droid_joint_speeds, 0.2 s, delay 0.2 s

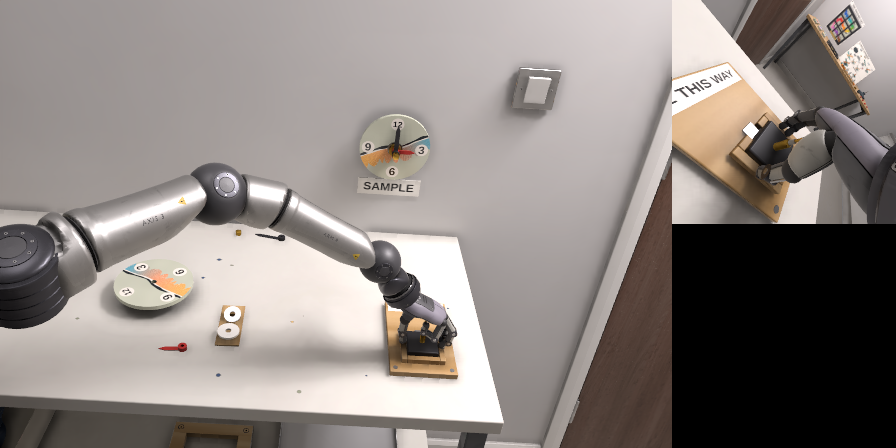R joints 103 56 -55 56 46 -22 14, 179 -760 35, 1 0 -100, -27 -96 -1, 58, tips 13 4 104, 20 75 106, 5 74 105, -8 37 47. Torso joints 784. Base. Camera -615 -349 830, 81 -24 -54, -24 -97 6

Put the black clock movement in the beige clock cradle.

[0.01, -0.01, -0.01, 0.02, 0.00, 0.01, -0.01, 0.18, 0.000, 0.000, 0.000, 0.000, 0.000, 0.000, 0.000, 0.001, 0.000, 0.000, -0.004, 0.015, 0.000, 0.000, 0.000, 0.00]
